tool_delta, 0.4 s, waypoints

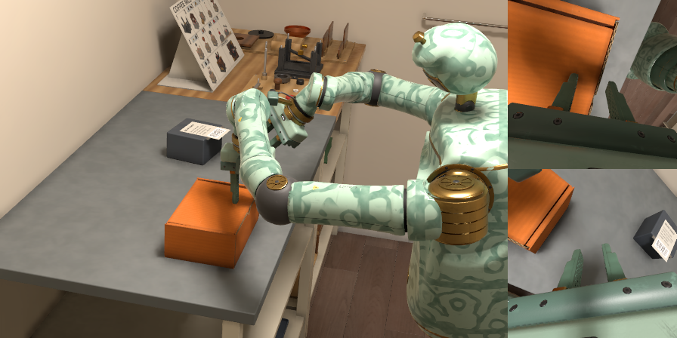R 50 778 1791, -65 75 15, -40 -50 77, 30. L 31 829 1622, 5 100 -1, 97 -5 -22, 44. Base. Camera 1781, 2 42 91, 100 -5 0

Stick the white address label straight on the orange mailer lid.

R459552525473503475500 L463498451506504475501 B500500500
